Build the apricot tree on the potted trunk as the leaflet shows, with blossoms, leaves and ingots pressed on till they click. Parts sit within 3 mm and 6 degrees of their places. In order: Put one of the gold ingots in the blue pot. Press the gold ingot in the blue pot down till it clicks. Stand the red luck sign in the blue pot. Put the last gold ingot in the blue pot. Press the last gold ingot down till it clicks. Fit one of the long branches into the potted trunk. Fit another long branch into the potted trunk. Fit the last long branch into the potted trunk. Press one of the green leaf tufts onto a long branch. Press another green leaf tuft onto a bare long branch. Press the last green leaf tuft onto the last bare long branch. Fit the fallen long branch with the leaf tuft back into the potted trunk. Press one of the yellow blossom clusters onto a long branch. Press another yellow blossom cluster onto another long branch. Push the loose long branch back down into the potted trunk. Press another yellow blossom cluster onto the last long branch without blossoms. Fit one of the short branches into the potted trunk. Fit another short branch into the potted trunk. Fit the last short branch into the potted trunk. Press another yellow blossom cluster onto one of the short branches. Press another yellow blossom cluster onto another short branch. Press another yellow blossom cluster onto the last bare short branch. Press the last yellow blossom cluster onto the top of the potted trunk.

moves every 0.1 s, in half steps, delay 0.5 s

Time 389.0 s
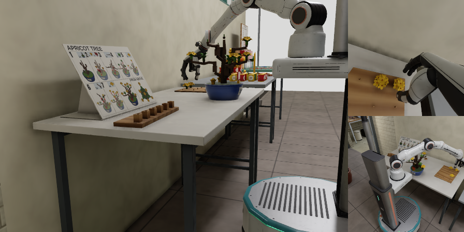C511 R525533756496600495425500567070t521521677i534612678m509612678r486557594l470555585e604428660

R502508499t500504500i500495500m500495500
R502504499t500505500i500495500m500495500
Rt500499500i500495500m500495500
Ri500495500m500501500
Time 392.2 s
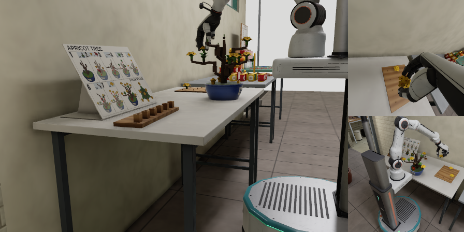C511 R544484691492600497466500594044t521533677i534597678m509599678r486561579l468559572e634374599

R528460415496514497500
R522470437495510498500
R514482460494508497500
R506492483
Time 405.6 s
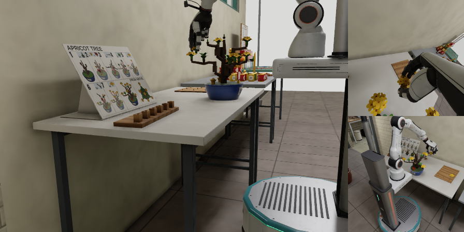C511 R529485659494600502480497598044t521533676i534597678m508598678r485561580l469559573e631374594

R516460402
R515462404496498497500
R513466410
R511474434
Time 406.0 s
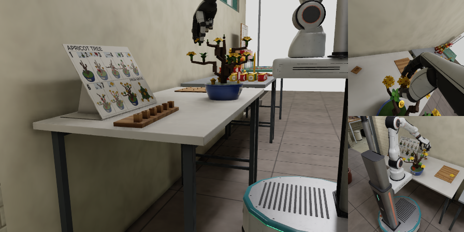C511 R532476637495600502480497598044t521533676i534597678m508598678r485561580l469559573e642372589

R508484457
R504492479
hold
hold
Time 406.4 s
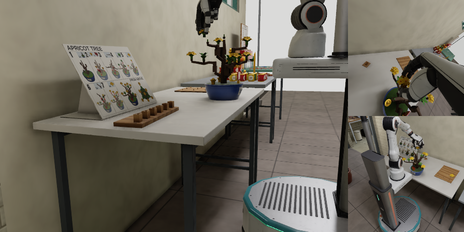C511 R536467614495600502479497598044t521533676i534597678m508598678r485561580l469559573e649372588

hold
R500498500
R500502500
R503520498498500501500
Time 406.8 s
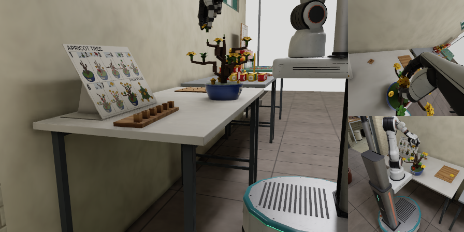C511 R537465608495600501478498598044t521533676i534597678m508598678r485561580l469559573e650372589

R506536499497500504500
R504532500
R503518501
R500512500
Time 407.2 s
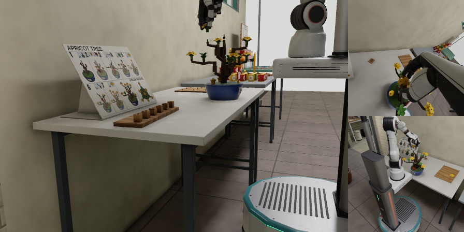C511 R537465608496600500478499598044t521533676i534597678m508598678r485561580l469559573e650372589

R501514502
R503510501
hold
hold
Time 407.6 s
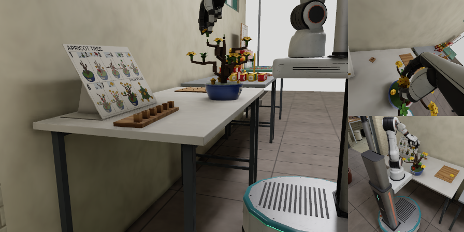C511 R538471607494600499478499598044t521533676i534597678m508598678r485561580l469559573e649372589

hold
R501492502
R501480502
R501470502
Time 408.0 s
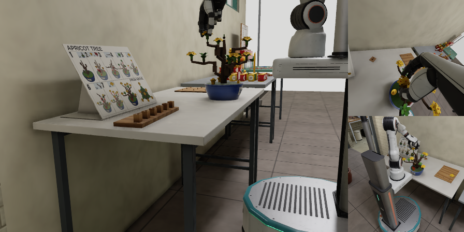C511 R537473607494600499478499598043t521533676i534597678m508598678r485561580l469559573e649372589

R503468501t501528493
R501470502
R500474500
R500484500
hold
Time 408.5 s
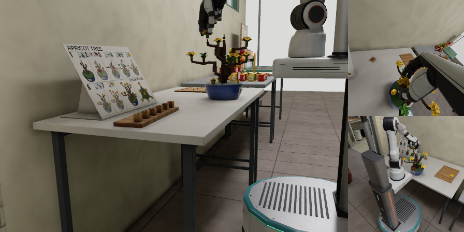C511 R537470607494600499478499598044t521533676i534597678m508598678r485561580l469559573e650372589

hold
hold
hold
hold
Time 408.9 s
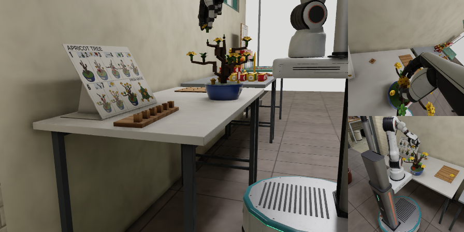C511 R538464607494600499478499598043t520533676i534596678m508598678r485561580l469559573e652373589

R502500503
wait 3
R502512503498502501500
R502524503
R503530501
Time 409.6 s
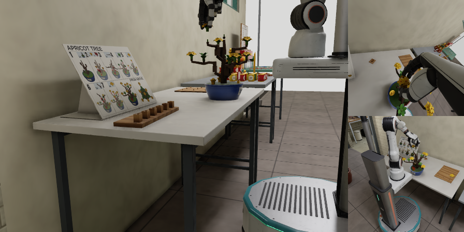C511 R538464607494600499478499598043t520533676i534596678m508598678r485561580l469559573e652373589

R503528501499502503500
R503526501
R501520502
R501510502
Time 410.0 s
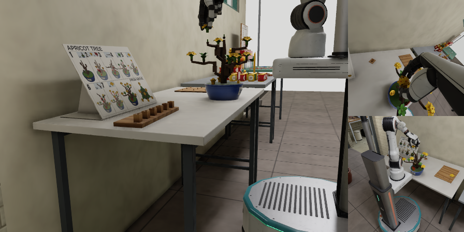C511 R538468608494600499479500598043t520533676i534596678m508598678r485561580l469559573e651372589

hold
hold
R501510502
R501520502
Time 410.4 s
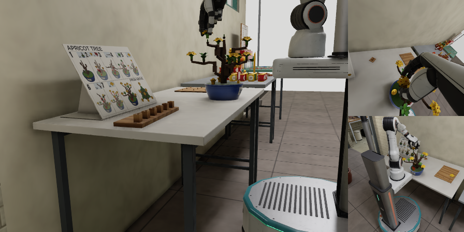C511 R538473608493600498480500598043t520533676i534596678m508598678r485561580l469559573e649372589

R503522501
R503518501
R503518501t503528493m500487496
R503512501
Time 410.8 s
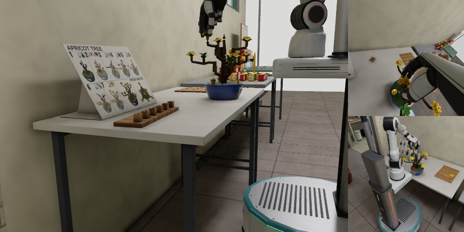C511 R537474608493600498480500598043t520533676i534596678m508598678r485561580l469559573e649372589

R503504501
R503498501
R503496501
hold
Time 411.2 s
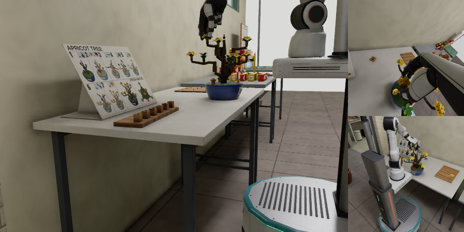C511 R537476608492600499480500598043t520533676i534596678m508598678r485561580l469559573e648372588

hold
R500500500500500500500
Rt502521496i499490498m500490497
Rt501507499i500497499m500496499
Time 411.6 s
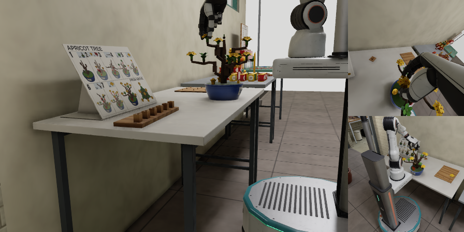C511 R538476608493600499480500598043t520533676i534596678m509598678r485561580l469559573e648372588

R503498501t500499500i500501500m500501500
Rt500499500
Rt500499500i500502500m500502500
Rt500498500i500502500m500502500
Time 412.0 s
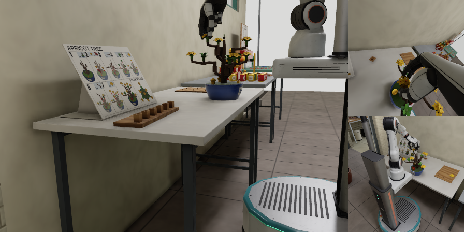C511 R537476608493600499480500598044t520532677i534596678m509598678r485561580l469559573e648372588

Rt500495500i500508500m500506500r500499502l500499502
Rt501493500i500509500m500507500r500500505l500500504
Rt501496500r500497508l500498504
Rt501499500r500499504l501497508
Rr501496506l501498506
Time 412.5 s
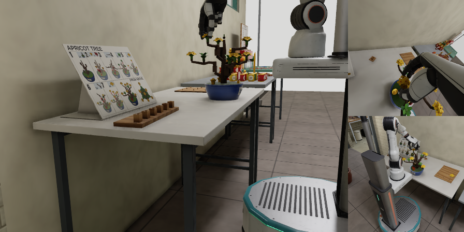C511 R538476608493600499480500598049t520530677i534599678m509601678r485561580l469559573e648372588

Rr500498506l500501504
Rr500498505l501500503
Rr500500503
Rr500501502
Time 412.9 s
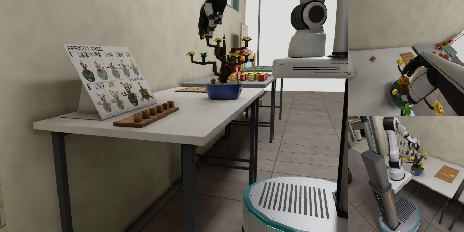C511 R538476608493600499480500598062t521524677i534608678m509608678r485559587l469557578e648372588

R501496502t500498500i500502500m500503500l501499501
R501482502t500496500i500504500m500504500
R501466502m500504500
R499452507
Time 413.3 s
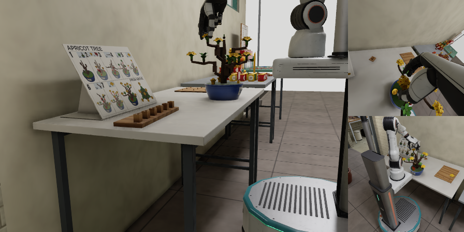C511 R538476608493600499480500598062t521525677i534608678m509608678r486556593l470556584e648372588

R499446519500502500500
R500450548500508500500
R499460576500512500500
R497478596500514500500
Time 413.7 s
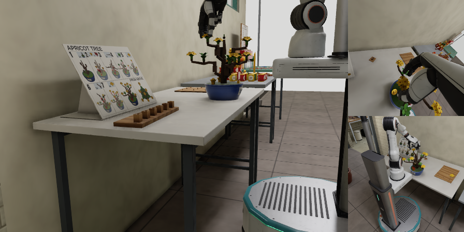C511 R538472608493600499480500598069t521522677i534611678m509612678r486557594l470555585e650372589

R497500605500516500500
R497522605502514499500
R497538600503512501500
R501548596503512501500
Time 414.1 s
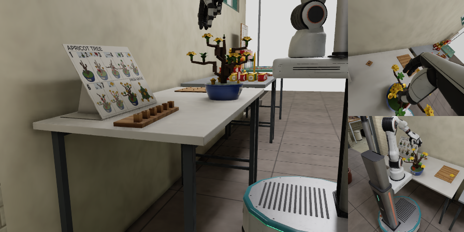C511 R537461618493600499485500599070t521521677i534612678m509613678r486557594l470555585e652373588

R505552591503510501500
R511554593505508502500
R516554590505508502500
R520552588503508501500
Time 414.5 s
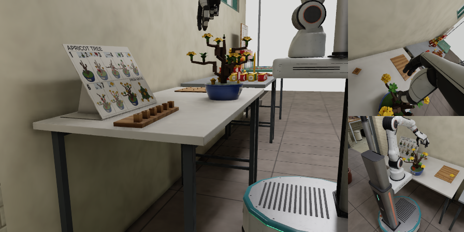C511 R536465640493600498495502600070t521521677i534612678m509613678r486557594l470555585e644372589

R522554588503508501500
R522554588504508503500
R524556587504508503500
R525558585503506501500
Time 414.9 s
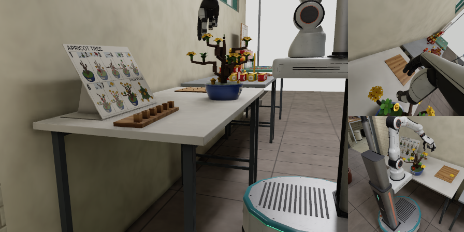C511 R538476660493600499501501600070t521521677i534612678m509613678r486557594l470555585e635373593

R524558583504506500500
R525560585504508500500
R524560583504506503500
R526560582504506503500
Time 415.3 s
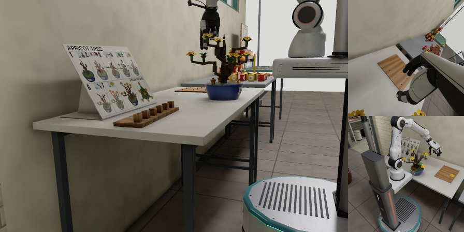C511 R542489680493600499507502600070t521521677i534612678m509613678r486557594l470555585e627375600

R526560582503506501500
R526562582503506501500
R526562582503506501500
R525562580504506500500
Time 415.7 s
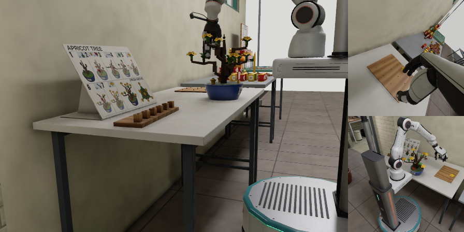C511 R547502699493600499511501599070t521521677i534612678m509613678r486557594l470555585e619380611

R525562580504506500500
R524560576504506503500
R524556571504506503500
R521542553
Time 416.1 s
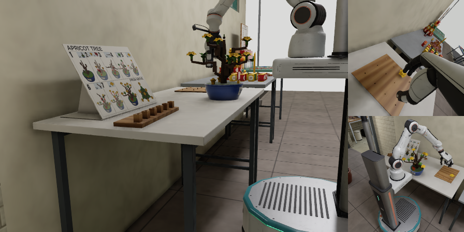C511 R553515718493600499516502599070t521521677i534612678m509613678r486557594l470555585e612388625

R513526532
R505510513
hold
hold
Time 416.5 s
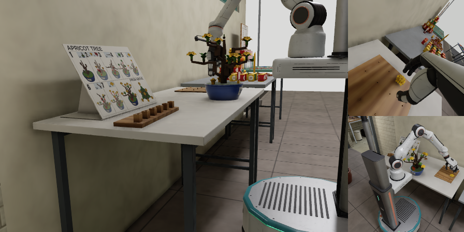C511 R558529735493600500520502598070t521521677i534612678m509613678r486557594l470555585e608398639

hold
hold
hold
R500498496
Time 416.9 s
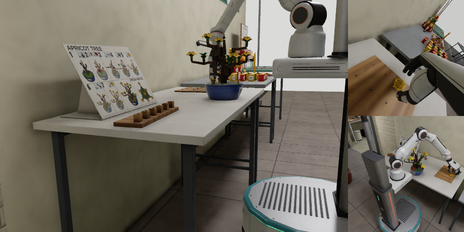C511 R560532740493600501520501598070t521521677i534612678m509613678r486557594l470555585e608402642

hold
hold
hold
R502514499t500506500i500495500m500495500
R503532501
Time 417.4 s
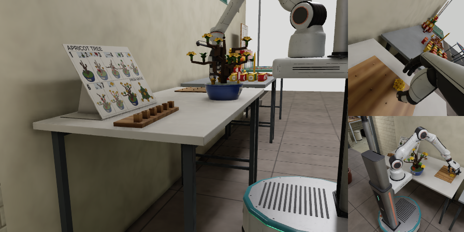C511 R559532740493600501520500598070t521521677i534612678m509613678r486557594l470555585e608401642

R503538501t500506500i499495500m500495500
R502528499t500504500i500494500m500495500
R502522499t500504500i500494500m500495500
R502518499t500504500i500494500m500495500
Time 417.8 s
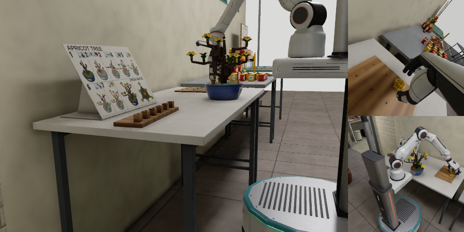C511 R559533740493600502520500598070t521521677i534612678m509613678r486557594l470555585e608402642

R500510500t500504500i500494500m500495500
R501504497t500504500i500494500m500495500
Rt500499500i500499500m500495500
Rm500495500
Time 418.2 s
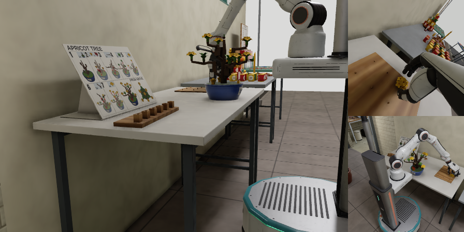C511 R559541740493600501520500598054t521529677i534603678m509604678r486557594l470555585e606406645

Rt500504499i499497499m500499499
Rt501510499i499494499m500498499r500500497l500501498
Rt501515497i499492498m500496498r500500496l501500496
Rt501515497m500495498r500500496l501501496
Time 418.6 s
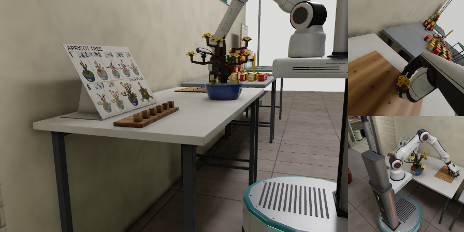C511 R559543740493600501520500598047t521530677i534599679m509599678r486557594l470555585e605407646

R502496499t501517497i499490498m500493498r500500496l501501496
R502482499t502525494i498486497m500489496r500500496l501501496
R501466497t503528493i498484496m500488496r500500496
R500446491m500488496r500501496l500501497
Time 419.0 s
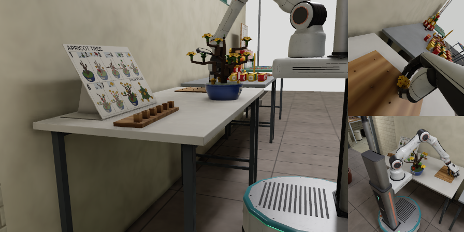C511 R559543740493600501520500598046t521531677i534598678m509598678r486557593l470556583e605407646

R499430482t503528493r500501496l500501497
R498416464r500501496l500501497
R495410450r499501496l500501497
R493410439499500498500
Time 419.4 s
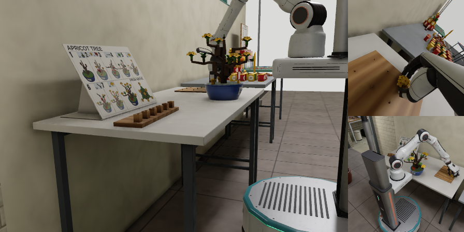C511 R559541740493600502520500598044t521532676i534598678m509597677r486557587l470557578e606405644

R493414435r499502498l500501498
R493418430
R495420430
R495422427r500502499
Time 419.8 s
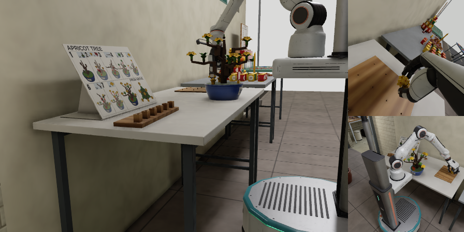C511 R559525735492600502520499598044t521532676i534598678m509597677r486558582l470558574e611394635

R498426423
R500428419
R500430419
R502430418
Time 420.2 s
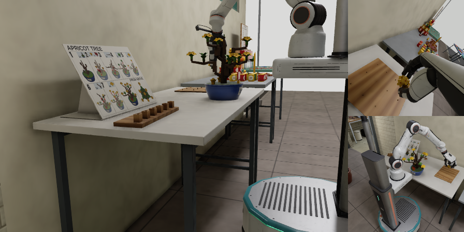C511 R557506721493600503520499598044t521532676i534598678m509597677r486559580l469559572e618383620

R504432417
R503434416
R503436416496498497500
R502440414
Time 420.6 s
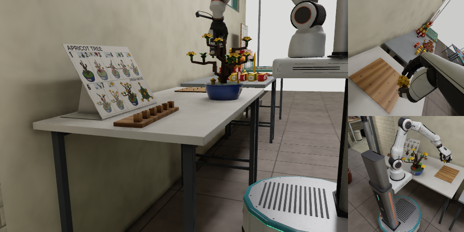C511 R557490704492600503521498598044t521532676i534598678m509597677r486561579l469559572e627376606

R500444410
R500452406
R501460403
R502466398
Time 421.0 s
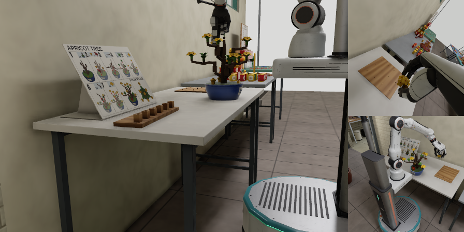C511 R558476686492600503520498598044t521532676i534598678m509597677r486561579l469559572e639373593

R502470398
R502476398
R504482397
R505490399
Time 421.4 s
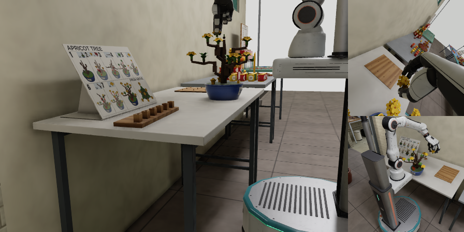C511 R558464666493600503520498598044t521532676i534598678m509597677r486561579l469559572e651373586

R504494406
R503500432
R503504457
R502504478
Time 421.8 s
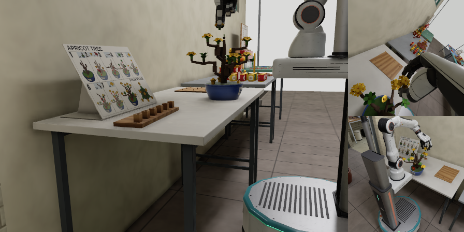C511 R558458643493600503520498598044t521532676i534598678m509597677r486561579l469559572e661374585

R501502493497498499500
hold
hold
R501498502
